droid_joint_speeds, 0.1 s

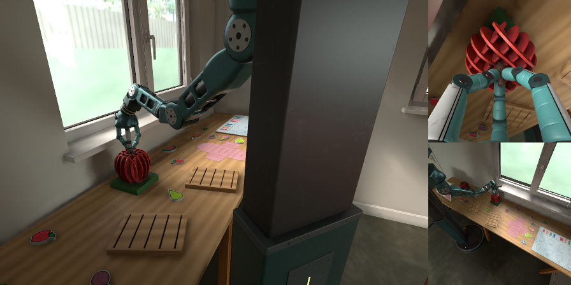R joints -21 43 60 22 -71 145, 605 247 943, -1 0 -100, -58 -82 0, 7, tips 0 -9 153, 11 7 152, -11 6 153. Torso joints 736. Base. Camera -399 313 1353, 84 -39 -38, -41 -91 1

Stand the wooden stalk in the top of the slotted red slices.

[0.00, -0.01, 0.04, 0.00, -0.02, 0.01, 0.93, 0.000, 0.000, 0.000, 0.016, 0.004, -0.007, -0.016, 0.003, -0.008, 0.000, 0.000, 0.000, 0.00]
